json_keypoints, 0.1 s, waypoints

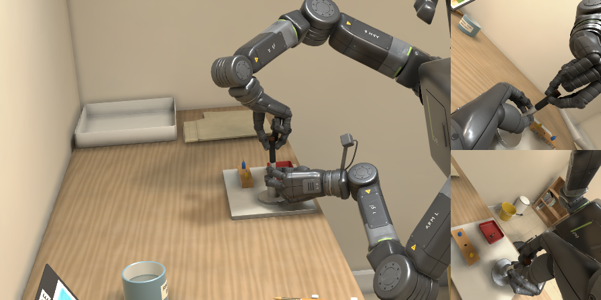R 469 -123 152, 0 -1 -100, -89 -46 0, 5, tips 15 34 124, 24 52 126, 6 56 125, -10 43 56, -22 42 51. L 467 -114 82, 55 -83 -9, -83 -55 0, 6, tips 16 -35 124, 25 -56 126, 6 -56 125, -10 -43 56, -22 -42 51. Base. Camera 558 1551 741, 1 -94 -34, -100 1 -6
{"right": {"points": [468.9, -122.3, 272.4, 480.5, -117.2, 152.4, 458.2, -128.9, 152.4], "thumb": [15.3, 33.9, 124.1], "index": [24.3, 52.3, 125.5], "middle": [6.3, 55.8, 125.4], "ring": [-10.5, 43.0, 55.7], "little": [-22.1, 42.1, 50.7]}, "left": {"points": [400.8, -14.6, 93.1, 455.9, -121.5, 82.2, 477.8, -107.0, 82.3], "thumb": [15.6, -34.8, 124.3], "index": [24.5, -55.7, 125.7], "middle": [5.6, -56.5, 125.2], "ring": [-10.3, -42.8, 55.8], "little": [-22.1, -42.2, 50.7]}, "base": [0.0, 0.0, 0.000]}

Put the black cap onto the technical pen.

{"right": {"points": [469.7, -122.8, 271.5, 479.1, -120.3, 151.5, 460.0, -126.0, 151.5], "thumb": [15.3, 38.9, 123.1], "index": [23.8, 50.3, 125.0], "middle": [6.3, 53.3, 124.4], "ring": [-10.7, 43.3, 55.6], "little": [-21.7, 42.0, 50.6]}, "left": {"points": [400.4, -14.8, 93.6, 458.2, -119.8, 82.5, 474.8, -108.8, 82.4], "thumb": [18.8, -56.0, 116.4], "index": [20.7, -40.8, 119.2], "middle": [5.8, -48.6, 121.2], "ring": [-10.7, -42.3, 55.7], "little": [-21.0, -40.4, 52.1]}, "base": [0.1, 0.0, 0.000]}
